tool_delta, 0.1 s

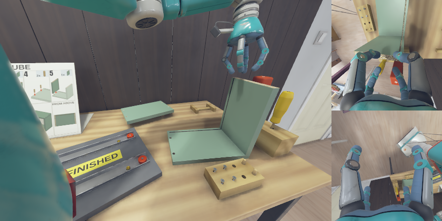R 482 -241 -259, 0 100 0, -70 0 72, 126, tips 0 -73 123, 72 0 123, 0 72 123, -72 0 123. L 235 33 365, 7 96 -26, -75 23 62, 42, tips 0 28 123, 27 0 123, 0 -28 123, -28 0 123. Base. Head 46 26. Camera 288, 0 43 90, 100 0 0

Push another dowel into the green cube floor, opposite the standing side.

R500500500i500500500r500500500 L505504500498500507488t500491500i492500500m500509500r508500500 E500500
